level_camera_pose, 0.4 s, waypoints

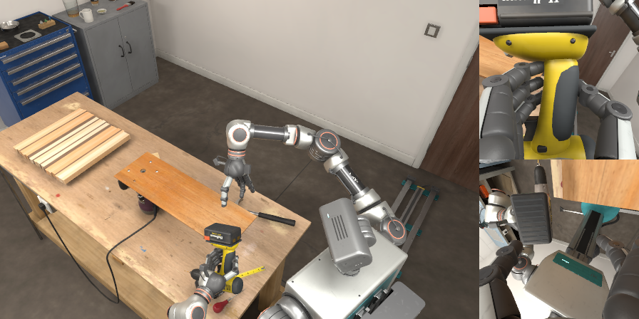R -6 1035 882, -6 87 -50, 52 45 73, 99, tips 0 -59 145, 23 101 130, 0 58 147, -23 99 132. L -21 1171 727, 48 2 88, 86 -23 -46, 37, tips 0 26 144, 23 -26 146, 0 -28 147, -23 -21 147. Base. Camera 1501, 1 69 72, 100 -2 0
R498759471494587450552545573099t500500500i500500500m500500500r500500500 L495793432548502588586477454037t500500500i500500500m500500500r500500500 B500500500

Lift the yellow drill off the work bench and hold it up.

R491761465494587450552545572100i500502499r500503497 L506791432549502587585478453022t500473489i500518495m500517495r500517494
